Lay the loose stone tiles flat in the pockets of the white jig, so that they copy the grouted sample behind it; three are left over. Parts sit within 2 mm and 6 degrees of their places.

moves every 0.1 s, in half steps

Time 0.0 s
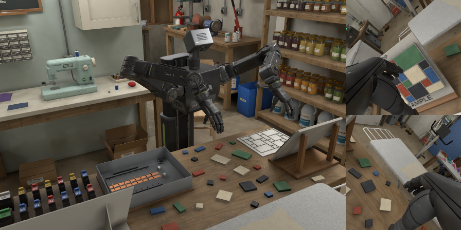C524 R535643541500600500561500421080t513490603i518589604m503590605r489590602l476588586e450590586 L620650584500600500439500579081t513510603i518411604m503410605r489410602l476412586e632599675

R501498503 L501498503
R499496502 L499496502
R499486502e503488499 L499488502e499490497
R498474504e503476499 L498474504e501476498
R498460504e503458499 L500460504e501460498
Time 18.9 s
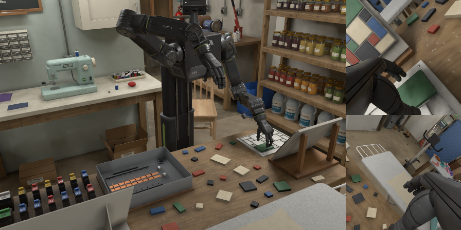C524 R535595541500600500561500421080t513490603i518589604m503590605r489590602l476588586e450542586 L609699604500600500456500590060t513497605i520424606m505425605r492466555l482467550e594662700

L412460550500498500500t500489500i500510500m500511500
L392472559t500491500i500510500m500505500
L381484565t500497500i500503500m500504500
L377496565500498500500i500500499
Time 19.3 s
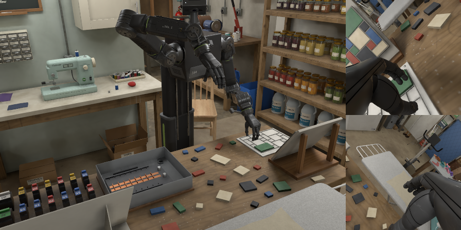C524 R535595541500600500561500421080t513490603i518589604m503590605r489590602l476588586e450542586 L593694613500600500455500589042t513488605i520433606m505434605r492466555l482467550e586663707

L379506565t500496499i500502499m500504499r500500499
L392516559t500499500m500501500r499500500
L410522550t500497500m500502500
L437526535t500501500m500499500
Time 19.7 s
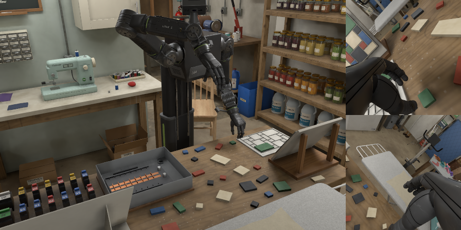C524 R535595541500600500561500421080t513490603i518589604m503590605r489590602l476588586e450542586 L576697621500600500455501589037t513485605i520435605m505436605r491466555l482467550e575664716

L461526524
L481518513t500501500m500499500
hold
L496504504500498500500
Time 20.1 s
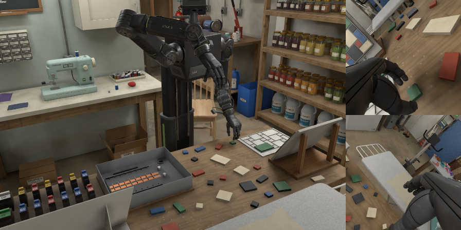C524 R535595541500600500561500421080t513490603i518589604m503590605r489590602l476588586e451542586 L573700623500600500455500589038t513486604i520435605m505435605r491466555l482467550e572663719

hold
hold
hold
L506510496500500502500
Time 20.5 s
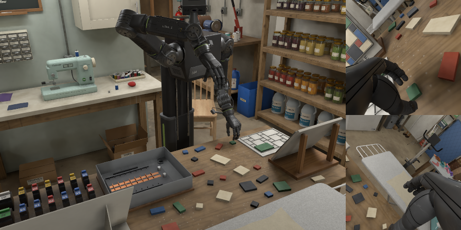C524 R535595541500600500561500421080t513490603i518589604m503590605r489590602l476588586e450542586 L572700623500600500454500589038t513486604i520435605m505435605r491466555l482467550e571663719

L510522490
L510528490
L506530494
L504524500
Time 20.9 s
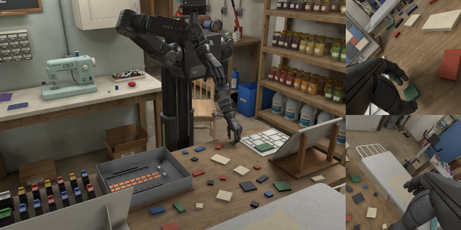C524 R535595541500600500561500421080t513490603i518589604m503590605r489590602l476588586e450542586 L574704621500600500454500589038t513486604i520435605m505435605r491466555l482467550e572664718

L502520502t500497500i500502500m500502500
L502514502t500491500i500507500m500508500
L500510502t500489500i500511500m500511500
Lt500496499i500501500m500502499
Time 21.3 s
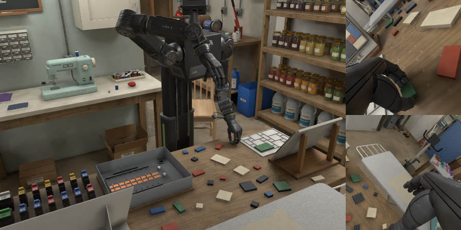C524 R535595541500600500561500421080t513490603i518589604m503590605r489590602l476588586e450542586 L574706621500600500454500589024t513479605i520443605m505443605r491466555l482467550e572664718

Lt500501500i500499500m500501500
Lt500495499i499501500m500502500
Lt501490498i499505499m500506499r500500498l501500498
Lt501486497i499507499m500507498
Lr500500497
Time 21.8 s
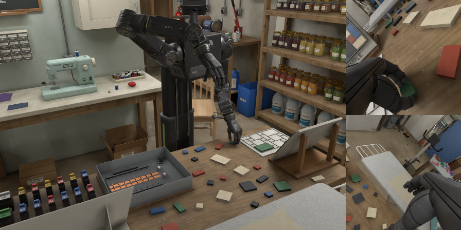C524 R535595541500600500561500421080t513490603i518589604m503590605r489590602l476588586e450542586 L574707621500600500454500589022t513478604i520442605m506443605r491466553l482467548e572664718

L500498502m499507498l501500498
L500488502r500500498
L504478504r500500498l500500498
L518464505r500500498l500500498e520500499
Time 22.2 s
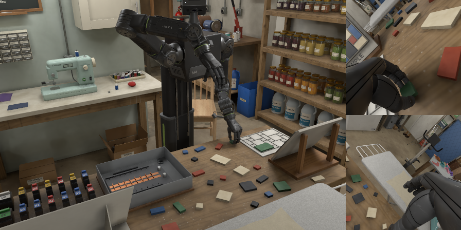C524 R535595541500600500561500421080t513490603i518589604m503590605r489590602l476588586e450542586 L574705621500600500454500589022t513478604i520443605m505443605r491467551l482467546e572664718

L538456506e534498501
L570456509r500499498l500499498
L597460512500502500500
L617468515
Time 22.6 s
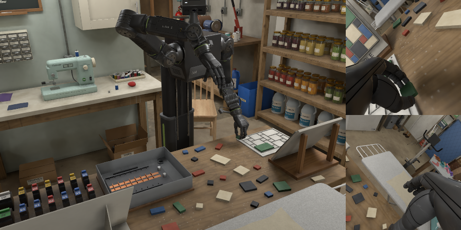C524 R535595541500600500561500421080t513490603i518589604m503590605r489590602l476588586e450542586 L585699623499600500454500589022t513478604i520443605m505443605r492466549l482466544e579663718

L627476517500504500500t500487496r500499498l500499499
L631486516
L631494516
L619502515500502498500
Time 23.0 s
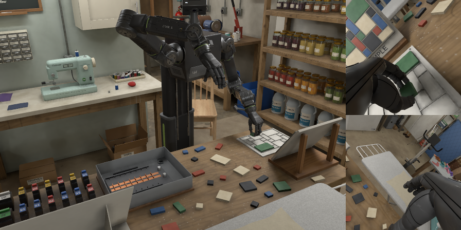C524 R535595541500600500561500421080t513490603i518589604m503590605r489590602l476588586e450542586 L605697625499600500456499590022t513477604i520443605m505443605r492465547l482465543e592659721

L599508514
L570514509
L544516508
L522512505
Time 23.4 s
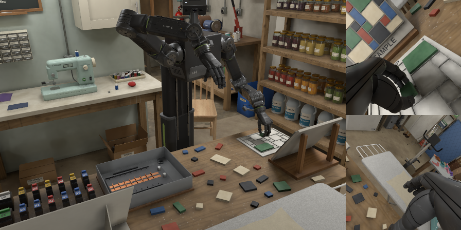C524 R535595541500600500561500421080t513490603i518589604m503590605r489590602l476588586e450542586 L616699626500600500456500590022t513477604i520443605m505443605r492465547l482465543e599656722

L510508504
hold
hold
hold
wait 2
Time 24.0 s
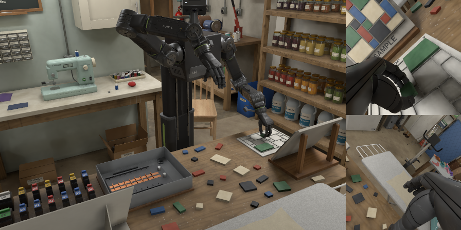C524 R535595541500600500561500421080t513490603i518589604m503590605r489590602l476588586e450542586 L617700626500600500456500590022t513477604i520443605m505443605r492465547l482465543e599656722

hold
L498498500
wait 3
L498512502
L498522502
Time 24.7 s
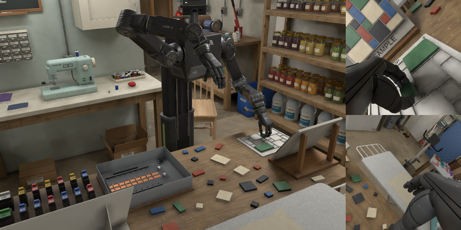C524 R535595541500600500561500421080t513490603i518589604m503590605r489590602l476588586e450542586 L617700626500600500456500590022t513477604i520443605m505443605r492465547l482465543e599656722

L498526502
L498522502
L500516502
Lt500491498i500505499m500506498r500499500
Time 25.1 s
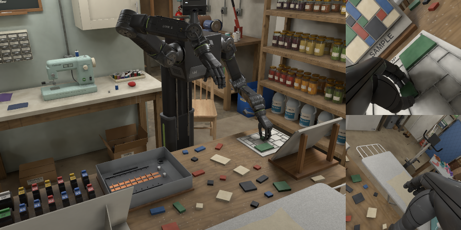C524 R535595541500600500561500421080t513490603i518589604m503590605r489590602l476588586e450542586 L617704626500600500456500590022t513477604i520443605m505443605r492465547l482465543e598657722

L500504502t500497499i500502499m500502499
Lt500501500i500499500m500499500r500501500
Lt500501500i500498500m500498500r500501500
Lt500501500i500498500m500498500
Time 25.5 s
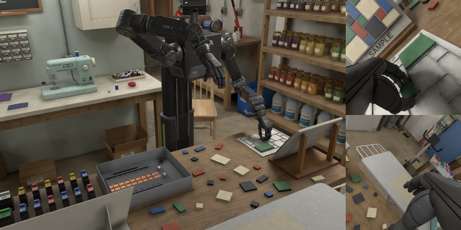C524 R535595541500600500561500421080t513490603i518589604m503590605r489590602l476588586e450542586 L617704626500600500456500590026t512479604i520441605m505441606r492465547l482465543e598657722

Lt500502500i500497500m500498500
Lt500503500i500497500m500497500
Li500499500r500500502l500500501
Ll500500503
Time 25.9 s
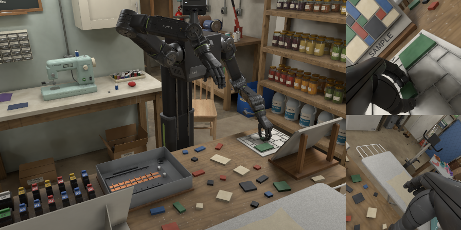C524 R535595541500600500561500421080t513490603i518589604m503590605r489590602l476588586e450542586 L617704626500600500456500590031t512482604i520438605m505438606r492465548l481465543e598657722

Lr500501505l500501503
Lr500501503l501502504
Ll500501503
Lr500500502
Ll500500501
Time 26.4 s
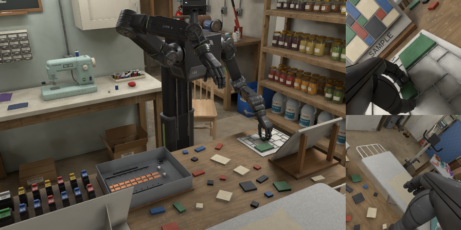C524 R535595541500600500561500421080t513490603i518589604m503590605r489590602l476588586e450542586 L617704626500600500456500590031t512482604i520439605m505438606r492466553l481466548e598657722

Ll501500501
L498498502r500500502
L498488502l500500501
L496474502500502502500
L478460497500510502500r500500501
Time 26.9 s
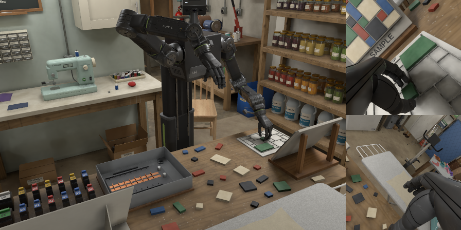C524 R535595541500600500561500421080t513490603i518589604m503590605r489590602l476588586e450542586 L616702626500600500456500590031t512482604i520439605m505438606r492466555l482467549e598657722

L456454492500520502500t500503500i500497500m500498500
L423458485500532500500t500509500i500491500m500492500l501501501
L399464480498542500500t500514500i500486500m500487500
L383474477498550500500t500516500i500485500m500485500
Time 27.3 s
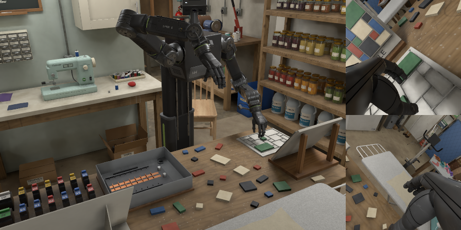C524 R535595541500600500561500421080t513490603i518589604m503590605r489590602l476588586e450542586 L605696623500600500472500596052t512493604i520428605m505428606r492466556l482467550e599656721

L375482475500554500500
L373488475500554502500
L371494475500554502500
L371498475500554502500
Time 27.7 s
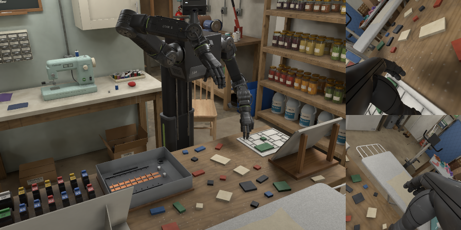C524 R535595541500600500561500421080t513490603i518589604m503590605r489590602l476588586e450542586 L585694619500600500501500600068t512501604i520421605m505420606r492466556l482468550e599658717

L371502475500554502500
L371506475500554502500
L373510475500554502500
L385516477498550502500
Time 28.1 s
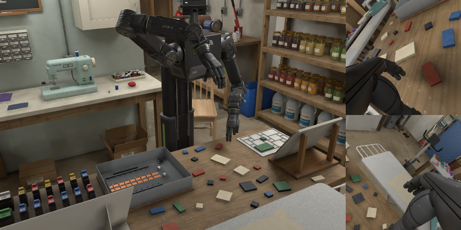C524 R535595541500600500561500421080t513490603i518589604m503590605r489590602l476588586e450542586 L565696615500600501529499596069t512502604i520421605m505420606r492466556l482468550e596660708

L401520482498544500500
L427524487498532500500
L452522492500522500500
L474516497
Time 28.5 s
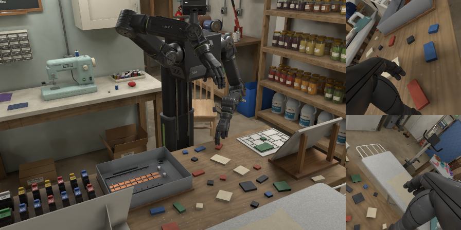C524 R535595541500600500561500421080t513490603i518589604m503590605r489590602l476588586e450542586 L554699612500600500545499589069t512502604i520421605m505420606r492466556l482468550e594662701

L486508501500506502500
L496504502
hold
hold
hold
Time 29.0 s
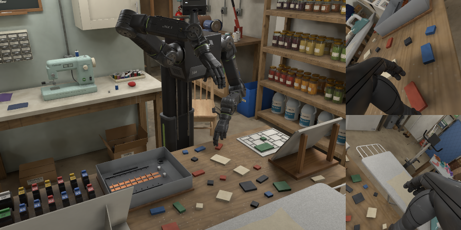C524 R535595541500600500561500421080t513490603i518589604m503590605r489590602l476588586e450542586 L553700612500600501547500588069t512502604i520421605m505420606r492466556l482468550e593662701

hold
hold
L502498502
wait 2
L504516502
L506532500498498500500
L506540500
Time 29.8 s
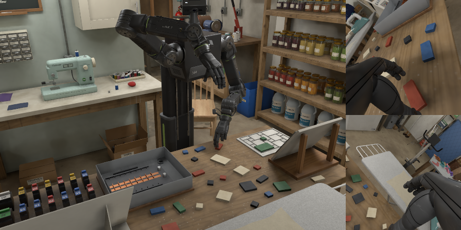C524 R535595541500600500561500421080t513490603i518589604m503590605r489590602l476588586e450542586 L554703612500600500546500589069t512502604i520421605m505420606r492466556l482468550e593662701

L504536502t500496500i500503500m500502500
L502524502t500491500i500509500m500508500
L500514502t500494500i500502500m500505500
Lt500494500i500503500r500500499l500500499
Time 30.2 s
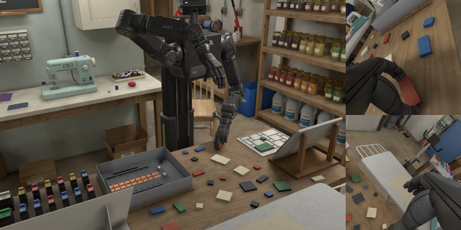C524 R535595541500600500561500421080t513490603i518589604m503590605r489590602l476588586e450542586 L554707612500600500546500589057t512495604i520425605m505426606r492466556l482468550e593662701

Lt501489500i500506500m500505499r500500498l500500498
Lt501485499i500509500m500507499r500500497
Ll501500498
Lt501486499i499508500m500507499r500500498l501500498
Lr500500498
L500498504r500500498l500500498
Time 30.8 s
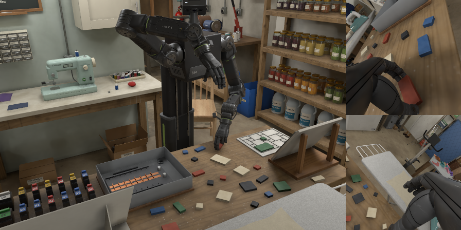C524 R535595541500600500561500421080t513490603i518589604m503590605r489590602l476588586e450542586 L554707612500600500546500589052t513492604i520428605m505427605r492467552l483467547e593662701

L500488504r500500498l500500498
L506476506500498500500
L524464509500490500500r500500498l500500498
L551460518500480500500
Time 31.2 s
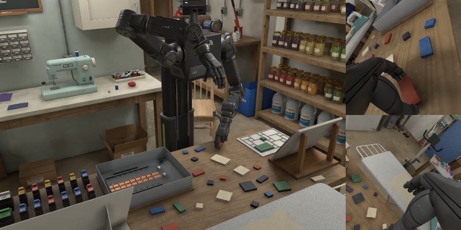C524 R535595541500600500561500421080t513490603i518589604m503590605r489590602l476588586e450542586 L555704612500600500545500589052t513492605i520428605m505428605r492467550l482467545e593662702

L581460527500468500500
L608464535500458500500r500499499l500499499
L626472541500450498500
L634478544500448498500
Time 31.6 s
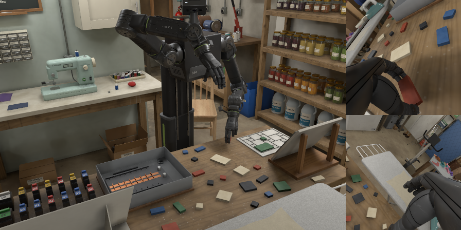C524 R535595541500600500561500421080t513490603i518589604m503590605r489590602l476588586e450542586 L569698617499600500526500596052t513492605i520428605m505428605r492466548l482467544e597660710

L636484544500446498500
L638488544500446500500t500486499r499499499l500499499
L638492544500446500500
L638496544500446498500
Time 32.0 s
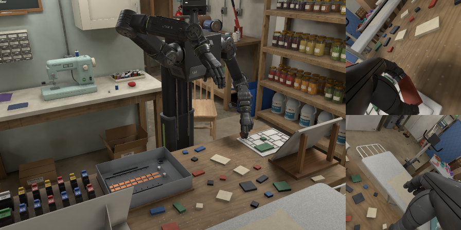C524 R535595541500600500561500421080t513490603i518589604m503590605r489590602l476588586e450542586 L590696623499600500498500600052t512492605i520428605m505428605r492465548l482466543e601656721

L638500544500446498500
L636504542500446498500
L622508539500452498500t501486499r500499499l500499500
L604512534500458498500
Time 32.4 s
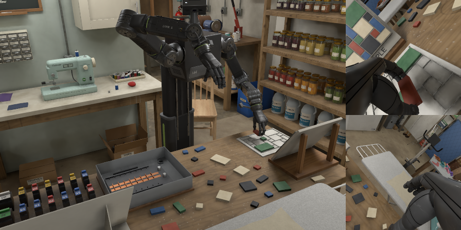C524 R535595541500600500561500421080t513490603i518589604m503590605r489590602l476588586e450542586 L611697630499600500470500595052t512492605i520428605m505428605r491465547l482465543e603652727

L575516525500470498500
L551518518502480498500
L526514511
L512506505500494500500
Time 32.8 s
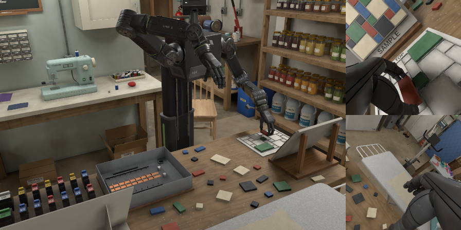C524 R535595541500600500561500421080t513490603i518589604m503590605r489590602l476588586e450542586 L621699633500600500457500590052t512492605i520428605m505428605r491464547l482465543e603652729

L504502504
hold
hold
hold
L500510502
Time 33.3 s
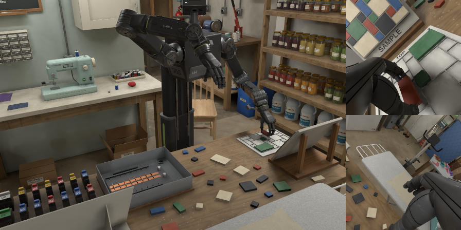C524 R535595541500600500561500421080t513490603i518589604m503590605r489590602l476588586e450542586 L622700633500600500456500590052t512492605i520428605m505428605r491464547l482465543e603652729

L498520502500498498500
L498524502
L498522502
L500514502500500500500
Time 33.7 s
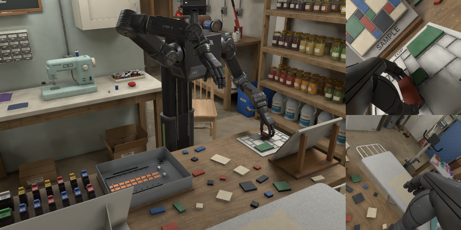C524 R535595541500600500561500421080t513490603i518589604m503590605r489590602l476588586e450542586 L622703633501600500455500590052t512492605i520428605m505428605r491464547l482465543e601653728

L500508502t501489500i500506500m500505500
L500504502t500496500i500502500m500502500
Lt500501500i500499500m500499500
Lt500501500i500498500m500499500
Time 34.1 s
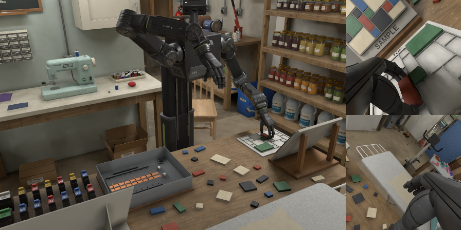C524 R535595541500600500561500421080t513490603i518589604m503590605r489590602l476588586e450542586 L622704633500600500456500590054t512494605i520427605m505427605r491464547l482465543e601653728

Lt500502500i500498500m500498500
Lt500502500i500498500m500497500
Lt500503500i500497500m500497500
Lt500503500i500498500r500500502l500501503
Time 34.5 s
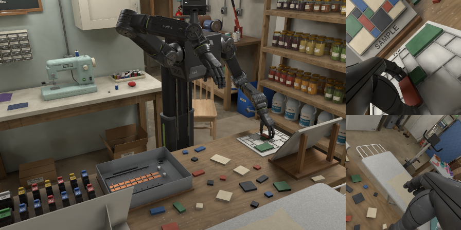C524 R535595541500600500561500421080t513490603i518589604m503590605r489590602l476588586e450542586 L622704633500600500456500590060t512496605i520424605m505423605r491464547l482465543e601653728

Lr500501503
Lt501501500r500502506l501503504
Lr500501503l501501504
Ll500500503
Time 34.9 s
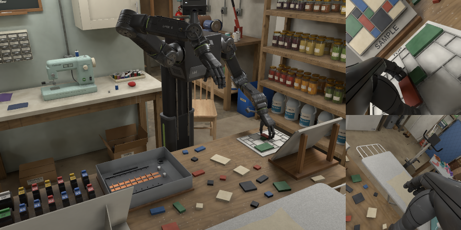C524 R535595541500600500561500421080t513490603i518589604m503590605r489590602l476588586e450542586 L622704633500600500456500590062t513498605i520423605m505423605r492466552l482467548e601653728

Lr500500502l500500502
hold
hold
L500490502r500500502l501500501
L496478500
